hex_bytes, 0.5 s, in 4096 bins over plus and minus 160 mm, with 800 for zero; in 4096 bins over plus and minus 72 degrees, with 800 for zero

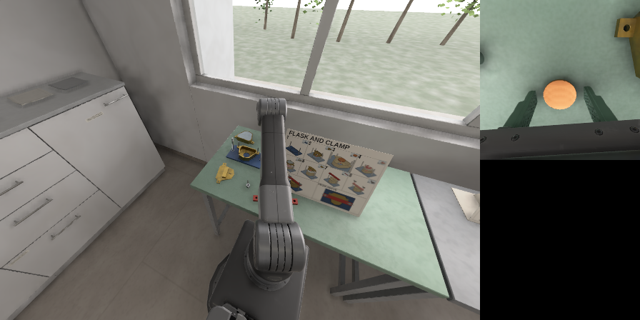R 196 697 859, 0 100 0, -91 0 42, 69. Base. Camera 1564, 0 73 68, 100 0 0

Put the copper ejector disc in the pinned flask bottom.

7FF803801804803800AAC800800800
